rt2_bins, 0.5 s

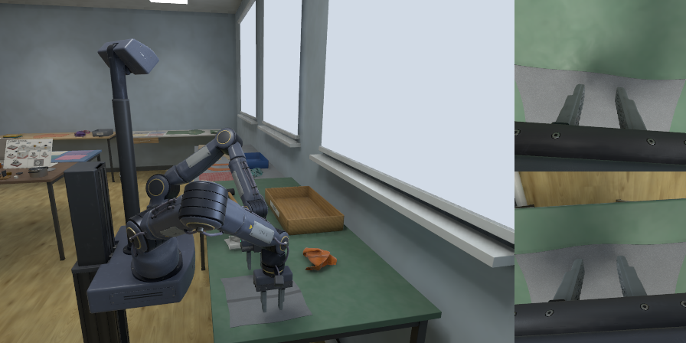R 408 -300 50, 0 0 -100, -100 -2 0, 40. L 404 -63 50, 0 0 -100, 100 2 0, 38. Base. Camera 198 -1098 688, 19 95 -25, 98 -20 0

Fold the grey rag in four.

0 127 128 108 128 128 128 161 128 128 107 128 128 128 165 128 128 128
